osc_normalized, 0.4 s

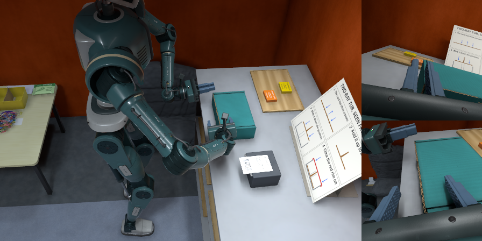R 432 -77 881, 7 92 -40, 98 0 17, 80. L 423 124 903, 99 8 14, 8 -100 5, 13. Base. Camera 202 -1046 1972, 4 67 -74, 100 -6 0

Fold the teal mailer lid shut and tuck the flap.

[0.002, 0.001, -0.005, 0.002, 0.000, 0.004, -0.45, 0.000, 0.000, 0.000, 0.000, 0.000, 0.000, 0.76, 0.000, 0.000, 0.000]
